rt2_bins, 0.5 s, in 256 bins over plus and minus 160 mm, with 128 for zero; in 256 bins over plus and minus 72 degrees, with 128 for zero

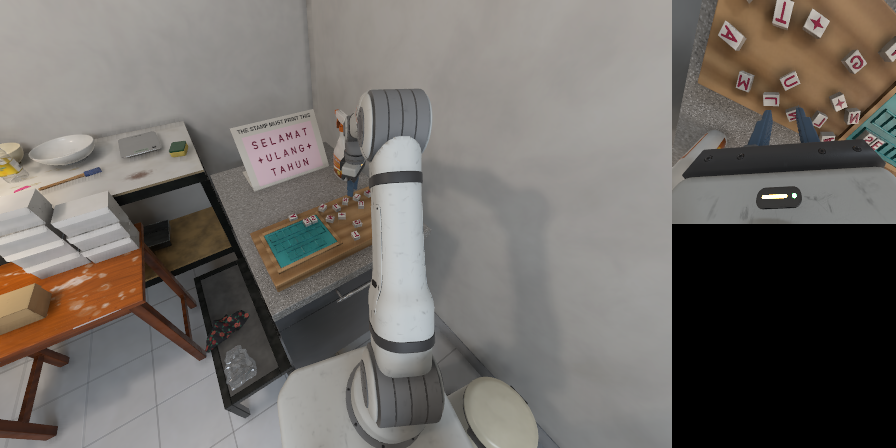R 649 -135 94, 0 1 -100, -77 64 0, 34. Base. Head -17 46. Camera 1 126 637, 66 -20 -72, -29 -96 0

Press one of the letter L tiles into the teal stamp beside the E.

0 134 112 118 127 128 118 177 128 128 128 128 128
